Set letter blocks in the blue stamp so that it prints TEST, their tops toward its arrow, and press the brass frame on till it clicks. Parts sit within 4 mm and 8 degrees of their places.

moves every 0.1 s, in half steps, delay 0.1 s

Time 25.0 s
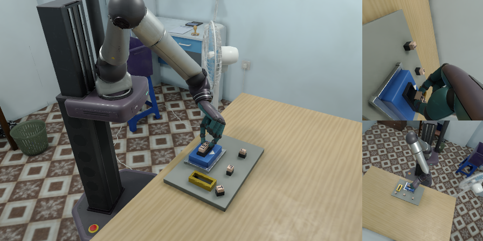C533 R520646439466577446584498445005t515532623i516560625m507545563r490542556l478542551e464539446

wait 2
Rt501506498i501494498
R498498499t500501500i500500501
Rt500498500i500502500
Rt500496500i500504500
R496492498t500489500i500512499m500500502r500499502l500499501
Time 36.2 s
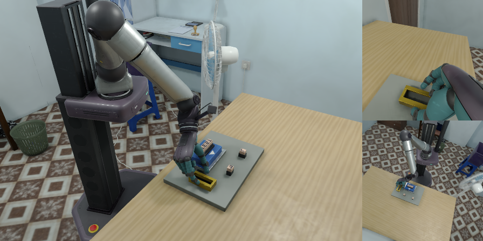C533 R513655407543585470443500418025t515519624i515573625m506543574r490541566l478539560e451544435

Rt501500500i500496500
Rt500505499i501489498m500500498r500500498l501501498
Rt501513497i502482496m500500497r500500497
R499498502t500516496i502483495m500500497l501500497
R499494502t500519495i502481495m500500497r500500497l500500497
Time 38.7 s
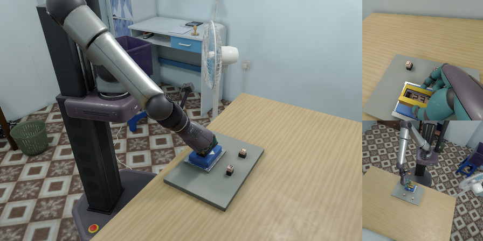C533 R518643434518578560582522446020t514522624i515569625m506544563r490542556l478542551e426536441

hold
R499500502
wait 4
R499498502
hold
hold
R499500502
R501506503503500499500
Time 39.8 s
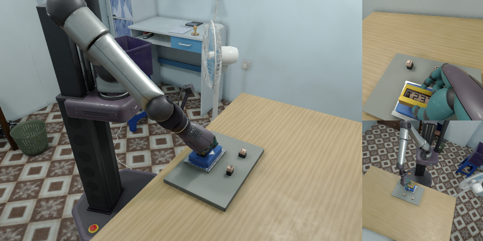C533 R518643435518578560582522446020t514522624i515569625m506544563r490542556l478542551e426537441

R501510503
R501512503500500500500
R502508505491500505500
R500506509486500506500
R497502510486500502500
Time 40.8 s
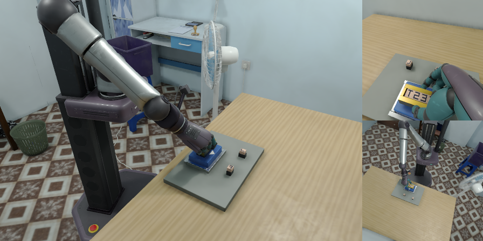C533 R518646436527584548583505444020t515521624i515569625m506544563r490542556l478542551e416543436

R501504498
R506504496495502496500
R506506496503502504500
R505508498504500506500
hold
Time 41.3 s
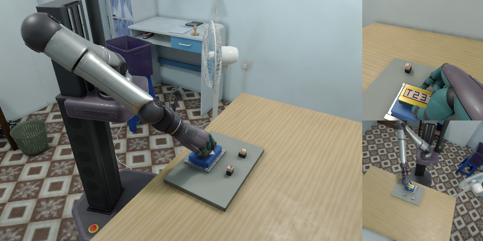C533 R518648435532584545583499444020t515521624i515569625m506544563r490542556l478542551e411549433

R500500500501500503500
R500500500
hold
hold
R499502502t502524493i504478493m500501500r500501500
R498506504t503538486i506465485m500500501
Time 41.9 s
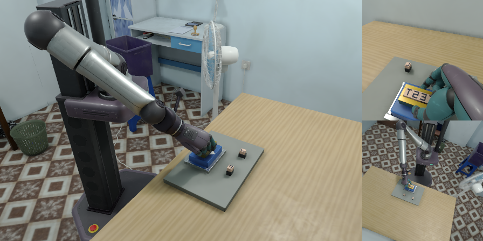C533 R518648435531584545583500444020t515521624i515568625m506544563r490542556l478542551e413548433

R498510504t505545481i508459479m500500501
R499514502t505545480i507457478
R499520502m500501499
R499526502
R499530502i508456477
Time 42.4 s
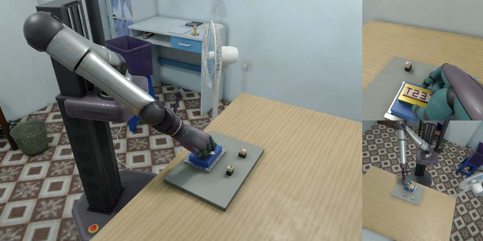C533 R518649436531584545583500444019t516523624i516569625m506545563r490543556l478542551e412550432

R501532503
hold
hold
R504526502
hold
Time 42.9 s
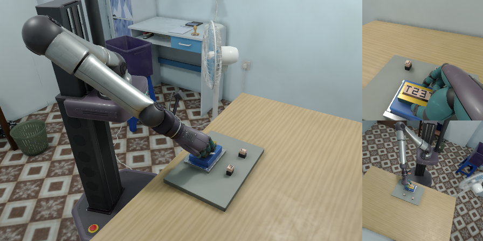C533 R518650435531584545583499444019t518524624i516569625m506545563r490543556l478542551e412551431

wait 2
R501516503t501524493i503476492
R501510503t500501500i500500501
R503504504t500498500i500502500
R502500505t499497500i499505500
R502498505t498490500i499512501m500499503r500499502l500499501
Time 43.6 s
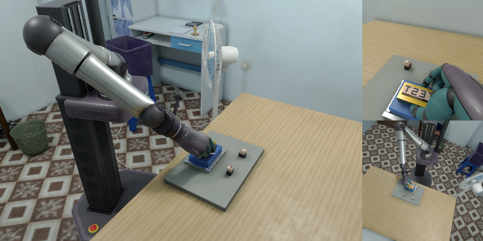C533 R518650435531584545583499444023t519520624i517570625m506545563r490543556l478542551e412551431

R500494504t497486500i499519501m500499506r500499504l500498504
R499484502t497490500i499520500l500499503
R495468497503500499500t498496500i499512499m500500506r500499506l501499506
R474444481510500494500t499501500i500499500m500500505l501499504
R447422459520500487500i500494500m500499505r500499505l501499504
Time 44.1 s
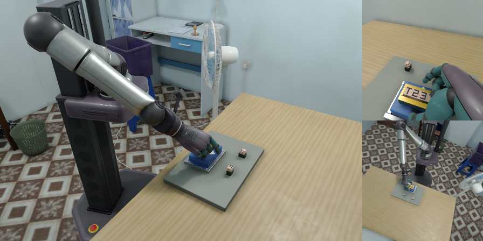C533 R518647435531583545583500444046t515507624i515592625m506544570r490541562l479539557e411547434

R412408433532500480500r500500502
R394406417539500475500i500497500l500500501e391510545
R401422425536498475500r500500501e419510534
R423442443529498481500e455502525
R456466467519498489500e482498514
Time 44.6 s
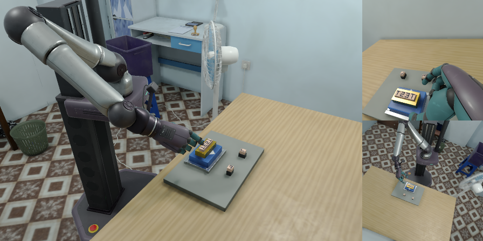C533 R501629423542567561583500444041t515509624i515585625m506543574r490541566l479539560e393547443

Re495498506
hold
hold
R499500502
hold
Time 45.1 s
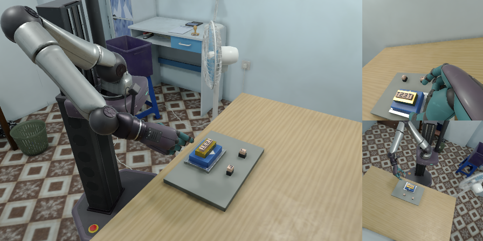C533 R497626420544562566583500444041t515509624i515585625m506543574r490540566l479539560e392547444

hold
hold
hold
hold
hold
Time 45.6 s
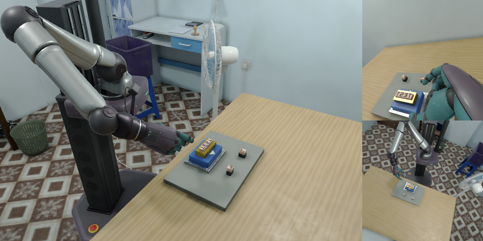C533 R497626420544561566583500444041t515509624i515585625m506543574r490540566l479539560e392547444

hold
hold
hold
hold
hold
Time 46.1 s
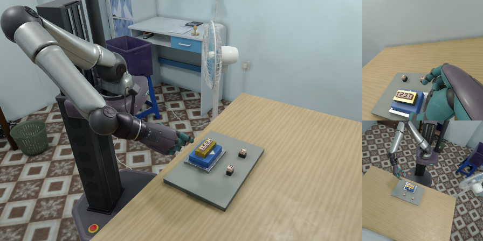C533 R497626420544561566583500444041t515509624i515585625m506543574r490540566l479539560e392547444

done
